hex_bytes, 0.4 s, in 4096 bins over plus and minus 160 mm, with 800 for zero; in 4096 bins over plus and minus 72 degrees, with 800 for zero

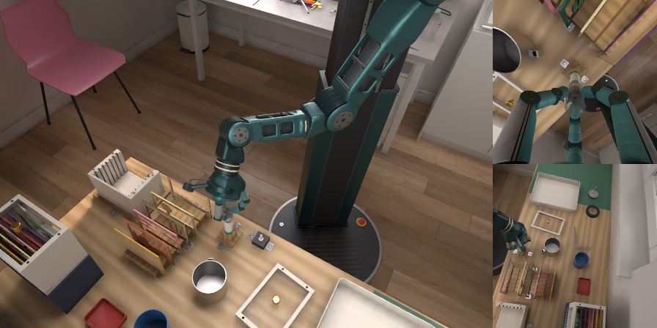R -55 814 538, 0 100 0, 38 0 92, 24, tips 0 -20 152, 18 10 151, -18 10 152. Base. Camera 959, 0 76 65, 100 0 0

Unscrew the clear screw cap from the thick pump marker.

7FC8017FC80A807350F038007FD7FF8008008007F48007FF800800800
